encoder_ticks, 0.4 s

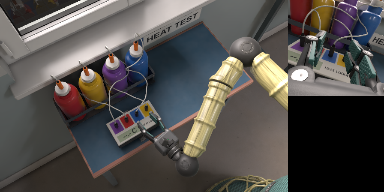R joints 94 13 73 122 8 112 109, 693 125 125, 99 -10 -10, -10 -100 1, 51. Torso joints 448. Base. Camera 449 388 1195, 28 -29 -92, -71 -70 0
3116,2191,2881,3435,2135,3326,3288,51,448,0,0,2048

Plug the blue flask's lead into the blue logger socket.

3182,2200,3005,3474,2430,3308,3285,57,447,0,0,2048
